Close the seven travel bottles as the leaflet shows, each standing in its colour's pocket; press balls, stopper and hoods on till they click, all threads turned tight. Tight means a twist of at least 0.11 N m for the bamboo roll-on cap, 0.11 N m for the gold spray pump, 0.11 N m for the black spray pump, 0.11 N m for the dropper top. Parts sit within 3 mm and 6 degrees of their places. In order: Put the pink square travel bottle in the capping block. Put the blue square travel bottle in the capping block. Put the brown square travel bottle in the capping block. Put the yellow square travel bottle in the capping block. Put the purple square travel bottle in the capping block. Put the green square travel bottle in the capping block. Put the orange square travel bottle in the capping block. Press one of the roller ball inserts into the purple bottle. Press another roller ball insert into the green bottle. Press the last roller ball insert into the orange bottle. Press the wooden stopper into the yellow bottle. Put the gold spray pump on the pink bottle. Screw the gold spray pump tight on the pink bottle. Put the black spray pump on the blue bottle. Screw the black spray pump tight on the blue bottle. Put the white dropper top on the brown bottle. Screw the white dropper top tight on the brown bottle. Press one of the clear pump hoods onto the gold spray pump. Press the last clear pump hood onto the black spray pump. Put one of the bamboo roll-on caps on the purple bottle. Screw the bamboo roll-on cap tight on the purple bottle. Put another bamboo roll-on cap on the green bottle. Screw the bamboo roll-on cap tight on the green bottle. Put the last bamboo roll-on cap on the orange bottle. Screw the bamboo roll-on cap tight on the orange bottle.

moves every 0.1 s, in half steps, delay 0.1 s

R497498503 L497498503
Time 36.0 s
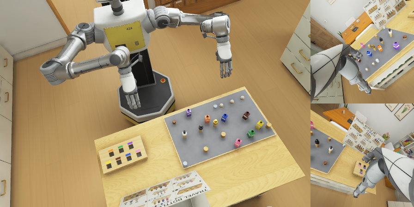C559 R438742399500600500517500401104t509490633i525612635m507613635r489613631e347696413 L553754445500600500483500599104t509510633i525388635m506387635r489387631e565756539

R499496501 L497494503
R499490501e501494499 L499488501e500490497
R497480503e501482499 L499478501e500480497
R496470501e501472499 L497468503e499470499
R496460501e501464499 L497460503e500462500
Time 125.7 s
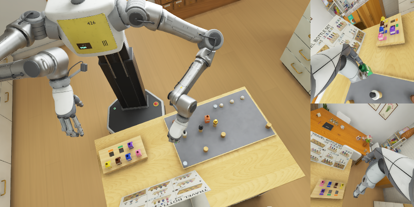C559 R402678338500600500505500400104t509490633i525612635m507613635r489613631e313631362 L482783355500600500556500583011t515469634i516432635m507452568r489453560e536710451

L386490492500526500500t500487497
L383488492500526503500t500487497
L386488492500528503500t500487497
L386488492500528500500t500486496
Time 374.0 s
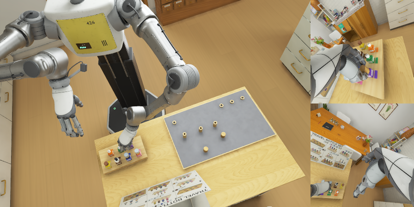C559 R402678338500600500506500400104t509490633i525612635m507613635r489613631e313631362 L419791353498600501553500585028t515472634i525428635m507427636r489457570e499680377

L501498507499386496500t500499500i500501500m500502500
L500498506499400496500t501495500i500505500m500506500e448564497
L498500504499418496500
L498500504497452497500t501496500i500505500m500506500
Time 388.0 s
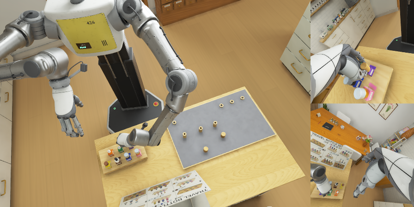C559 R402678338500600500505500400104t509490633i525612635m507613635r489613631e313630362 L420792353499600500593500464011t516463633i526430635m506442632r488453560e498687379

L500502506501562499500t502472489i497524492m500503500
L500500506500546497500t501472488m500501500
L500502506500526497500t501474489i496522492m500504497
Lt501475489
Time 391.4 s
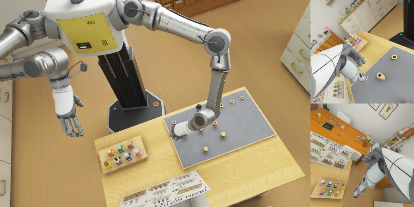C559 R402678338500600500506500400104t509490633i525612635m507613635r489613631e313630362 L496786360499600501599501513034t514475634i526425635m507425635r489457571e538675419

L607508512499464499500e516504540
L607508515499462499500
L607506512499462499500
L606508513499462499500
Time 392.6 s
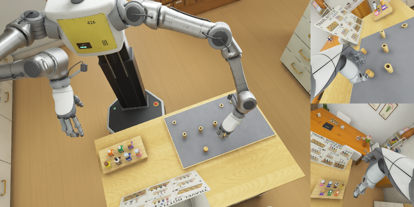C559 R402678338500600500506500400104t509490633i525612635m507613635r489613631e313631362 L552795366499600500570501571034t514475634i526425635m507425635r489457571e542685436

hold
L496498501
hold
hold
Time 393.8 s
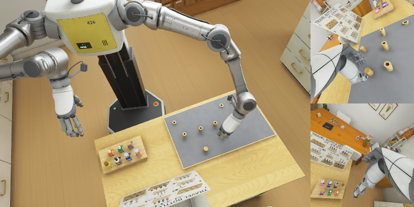C559 R402678338500600500506500400104t509490633i525612635m507613635r489613631e313631362 L552798366499600500570500572034t514475634i526425635m507425635r489457571e541688435

L496538501
L497528503
L500516503
L499504501
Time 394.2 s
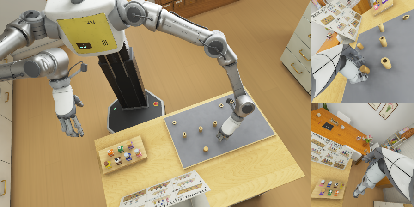C559 R402678338500600500506500400104t509490633i525612635m507613635r489613631e313631362 L552805366499600500569500572034t514475634i526425635m507425635r489457571e538695434

L497500503
hold
hold
L499498501t501497500i500503500m500504500
L499500501t501495500i500505500m500505500
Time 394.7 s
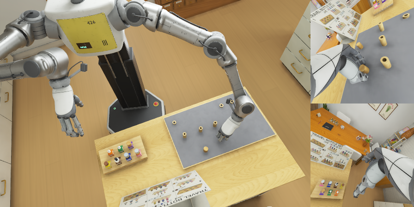C559 R402678338500600500506500400104t509490633i525612635m507613635r489613631e313631362 L552806366499600500569500572034t514474634i526425635m507425636r489457571e538696433

Li500505500m500506500
Lt501496500i500505500m500506500
Lt501496500i500505500m500506500
Li500505500m500506500
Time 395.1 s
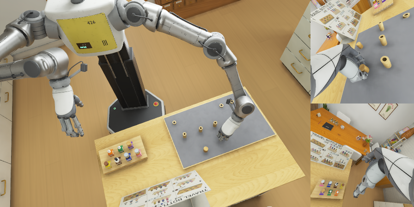C559 R402678338500600500506500400104t509490633i525612635m507613635r489613631e313631362 L553807366499600500569500572021t515469634i526431635m507432636r489457571e538697433

Lt500501500i500505500m500501500
Lt500495499i499502499m500503498
Lt501488497i499503498m500505497r500500497
L497496503t502483495i499505498m499507497
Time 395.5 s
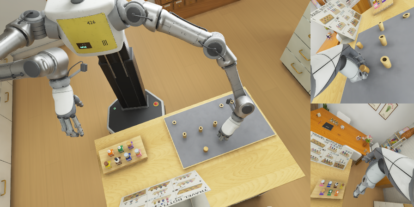C559 R402678338500600500506500400104t509490633i525612635m507613635r489613631e313631362 L553806366499600500569500572019t515469634i526434635m507435635r489457571e538697433

L497490503t501487497i499505499m499505498r500500497
L497480503t501488497m500506498r500500497
L497464503t501488497i499507498r500500497
L497450503t501488497r500500497
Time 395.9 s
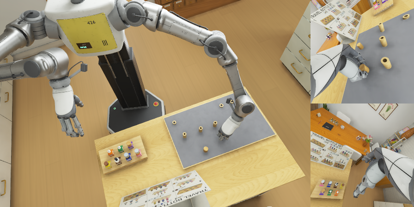C559 R402678338500600500506500400104t509490633i525612635m507613635r489613631e313631362 L552804366499600500569500572017t516467634i526433636m507434636r489457567e538695434

L496432498t501486496m499508497r500499497
L492418491500496500500t501486496r500499497
L477410472500486500500t501485496r500499497e518422502
L460414452500478500500t501484495i498508497r500499498
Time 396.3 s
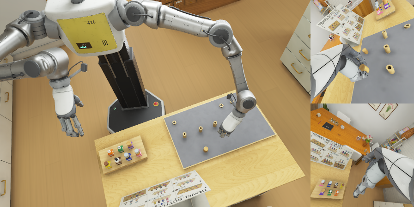C559 R402678338500600500506500400104t509490633i525612635m507613635r489613631e313631362 L552790364500600500567500574017t516467634i526434635m506435636r489456563e543683437

L440432436500470500500t501483495m500508496
L424450428499466501500t501483495r500498499
L412468427499466501500t501483495
L404474431499466501500t501483495m500508497
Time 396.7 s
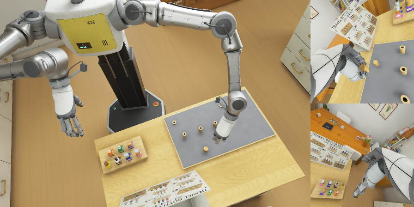C559 R402678338500600500505500400104t509490633i525612635m507613635r489613631e313631362 L539778351500600500550500587016t516467634i525434635m507435635r489454561e545670435

L400478438500468500500t501483495
L396480444499468499500t501483495
L393480450499470499500t501483495
L388480457500470500500t501483495
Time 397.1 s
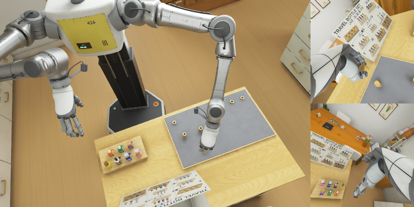C559 R402678338500600500505500400104t509490633i525612635m507613635r489613631e313631362 L518774338500600500528500596016t516467634i525434635m507435635r489453560e542667427

L386478464500472500500t501483495
L385480471499472499500t501483495
L385480477499472499500t500483495
L383482481500474500500t500483495
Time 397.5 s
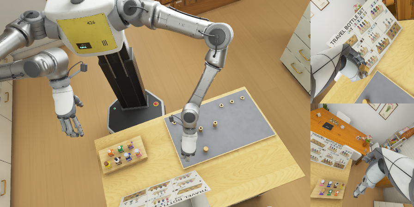C559 R402678338500600500506500400104t509490633i525612635m507613635r489613631e313631362 L495770330500600500507500600016t516467634i525434635m507435635r489453560e537665415

L382480485500474500500t500483495e453514426
L380482492500474497500t500483495
L380480498500474497500t500483495
L380480503501472499500t500483495
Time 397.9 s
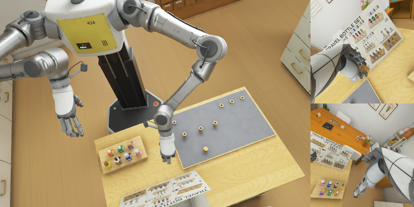C559 R402678338500600500505500400104t509490633i525612635m507613635r489613631e313631362 L471767327500600500488500599016t516467634i525434635m507435635r489453560e529668402

L381482511500472500500t500483495e429526427
L379482518500472500500t500483495e420526427
L382482523500472497500t500483495e416528431
L385482529500472497500t500483495e409532435
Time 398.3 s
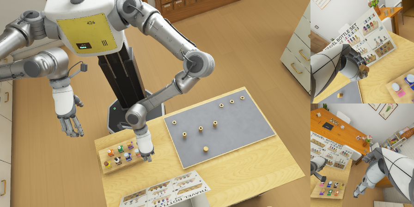C559 R402678338500600500505500400104t509490633i525612635m507613635r489613631e313630362 L447763329499600500468500595016t516467634i525434635m507435635r489453560e515673388

L383482536501472499500t500483495e401532439
L386482542501470499500t500483495e396534444
L388488550501468499500t500483495e390542453
L395502558500468500500t500483495e389550464
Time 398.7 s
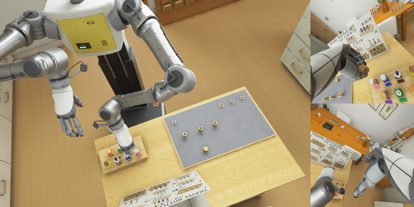C559 R402678338500600500505500400104t509490633i525612635m507613635r489613631e313630362 L424760337500600500449500586016t516467634i525434635m507435635r489453560e497680376

L408530559500470500500t500483495
L425556554501474499500t500483495
L456576535501484499500t500483495
L481580518t500483495e464552512
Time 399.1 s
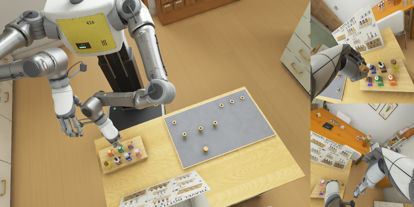C559 R402678338500600500506500400104t509490633i525612635m507613635r489613631e313630362 L407767348500600501433500574016t516467634i525434635m507435635r489453560e476692372

L497572506500498500500t499483495e483536511
L501556501t499483495e490526510
L503538503t499483495
L501520501t499483495
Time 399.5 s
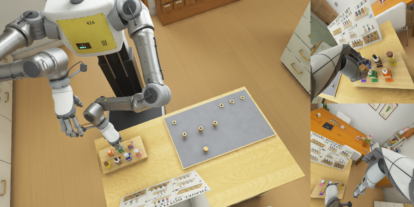C559 R402678338500600500506500400104t509490633i525612635m507613635r489613631e313630362 L406781349501600501432500573016t516467634i525434635m507435635r489453560e470701374

L500508503t499483495
L500502503t499483495
Lt499483495
Lt499483495
Lt499483495i499507498
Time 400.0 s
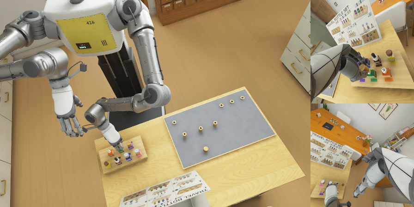C559 R402678338500600500506500400104t509490633i525612635m507613635r489613631e313630362 L406783349501600501432500573016t516467634i525434635m507435635r489453560e470703375

Lt499483495
Lt499483495
Lt499483495
L501500501t499484495
Lt499484495
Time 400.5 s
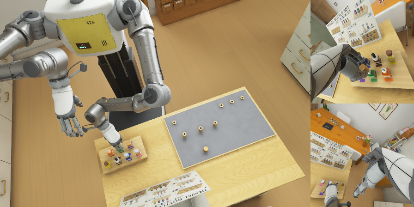C559 R402678338500600500506500400104t509490633i525612635m507613635r489613631e313630362 L406783349501600501432500573016t516467634i526434635m507435636r489453560e470703375

Lt499484495
Lt499484495
Lt499484495
Lt499484495
L503500503t499484495
L501502504t499484495
L501504504t498484495
L500506503t498484495
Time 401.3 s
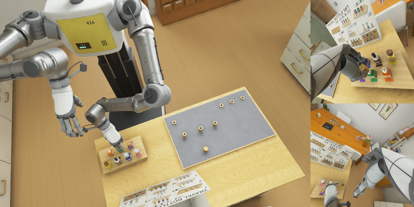C559 R402678338500600500506500400104t509490633i525612635m507613635r489613631e313630362 L406784349501600501432500573016t516467634i526434635m507435636r489453560e471703375

L501508501t498484495
L500510503t498484495
L500508503t498484495
L500508503t498484495
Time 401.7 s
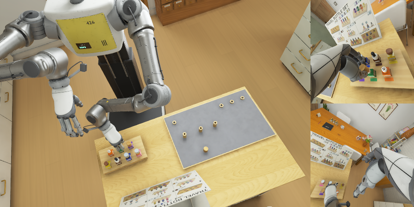C559 R402678338500600500506500400104t509490633i525612635m507613635r489613631e313630362 L406786349501600501432500573016t516467634i526434635m507435636r489453560e470704376

L501508501t498484495
L501510501t498484495
L500510503t498484495
L500510503t498484495
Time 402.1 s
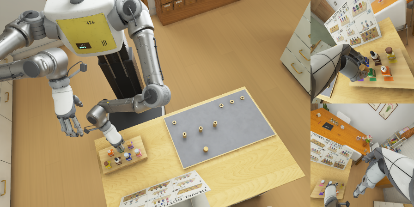C559 R402678338500600500506500400104t509490633i525612635m507613635r489613631e313630362 L406788349501600501432500573016t516467634i526434635m507435636r489453560e470706376

L500508503t498484495
L500508503t498484495
L499506501t498484495
L500502500t498484495
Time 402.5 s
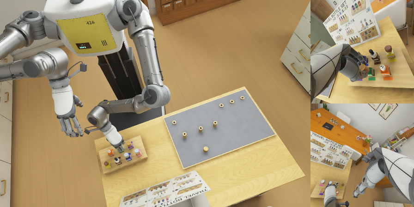C559 R402678338500600500506500400104t509490633i525612635m507613635r489613631e313630362 L406790349501600501432500573016t516467634i526434635m507435636r489453560e469707377

Lt498484495
Lt498484495
Lt498484495
L501500501500516500500t498484495e507484493
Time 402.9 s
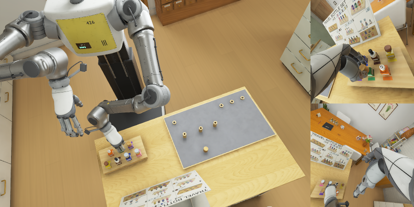C559 R402678338500600500506500400104t509490633i525612635m507613635r489613631e313630362 L406791349501600501432500573016t516467634i526434635m507435636r489453560e469707377

L500500503500544500500t498484495
L500500503500576500500t498484495e541450486
L501500501500600500500t498484495
L501500501501614501500t498484495e561426486
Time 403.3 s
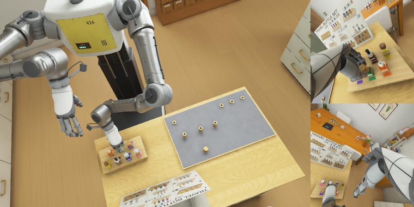C559 R402678338500600500506500400104t509490633i525612635m507613635r489613631e313630362 L406791349501600500455500589016t516467634i526434635m507435636r489453560e473702375

L503500503501618501500t498484495
L503500503501618501500t498483495e557430496
L500500503501618501500t498483495
L500498503503618503500t497484495e538454503
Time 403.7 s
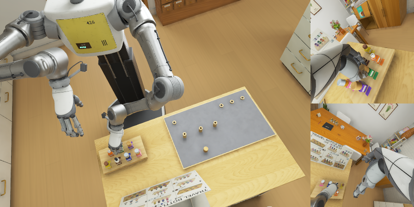C559 R402678338500600500506500400104t509490633i525612635m507613635r489613631e313630362 L406791349502600499534500594016t516467634i526434635m507435635r489453560e485687373

L501498504503618503500t497484495
L503500503501618501500t497484495
L503500503503618500500t497484495
L503500503503618500500t497483495
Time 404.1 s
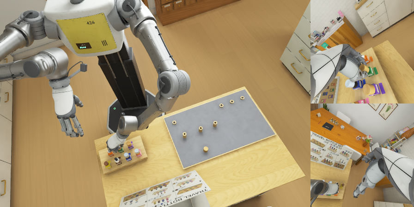C559 R402678338500600500506500400104t509490633i525612635m507613635r489613631e313630362 L406791349501600498593500538016t516467634i526434635m507435635r489453560e490681373

L501500501503618500500t497484495
L501500501503610500500t498492498i500504499m500504499
L500500503501592499500t500500499i500500501m500501500
L500498503t500501500i500499500m500499500
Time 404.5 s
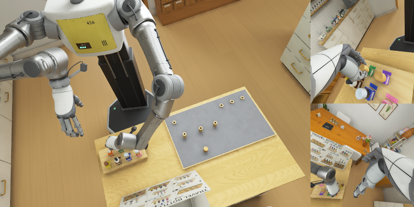C559 R402678338500600500505500400104t509490633i525612635m507613635r489613631e313630362 L406791349499600498591500458017t516467634i526434635m507435636r489453560e482684371

L499498501501486499500
L500500503501434499500t500500501i500499499m500499500
L501498504500402500500t500501500i500498500m500499500
L503498503500386500500t499503499i500496500m500496499
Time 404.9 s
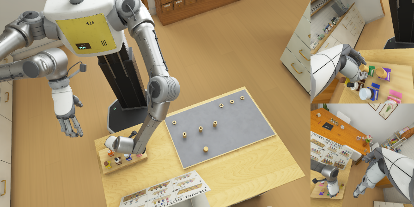C559 R402678338500600500506500400104t509490633i525612635m507613635r489613631e313630362 L406791349500600499590499457021t515469634i526432635m507433636r489453560e481684371

L500496503500382503500i500496500m500496499
L496496501499382501500m500497500
L494496500499382501500t500499500
L496496501497382500500r500501501
